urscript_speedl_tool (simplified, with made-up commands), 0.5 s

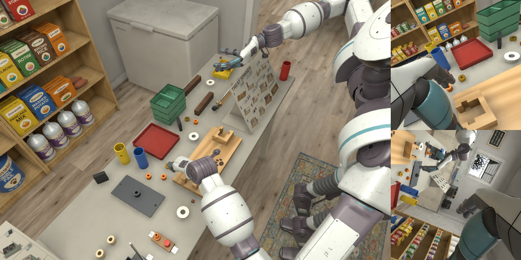R 77 689 1008, -96 20 21, -22 -4 -98, 119, tips 21 -14 152, 30 130 154, 6 130 154. L -86 988 593, 9 98 15, 84 1 -54, 119, tips 22 14 152, 30 -130 154, 6 -130 154. Base. Camera 1907, -4 76 65, 100 6 0

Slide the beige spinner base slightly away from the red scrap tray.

right: speedl(in_tool([0.063, 0.115, -0.016, -0.47, -0.59, -0.74]), a=5)
right: rq_move(0)
right: set_thumb([0.000, 0.000, 0.000])
right: set_index([0.000, 0.000, 0.000])
right: set_middle([0.000, 0.000, 0.000])
left: speedl(in_tool([0.001, 0.001, 0.005, 0.00, 0.00, 0.00]), a=5)
left: rq_move(0)
left: set_thumb([0.000, 0.000, 0.000])
left: set_index([0.000, 0.000, 0.000])
left: set_middle([0.000, 0.000, 0.000])
set_base([0.000, 0.000, 0.000])
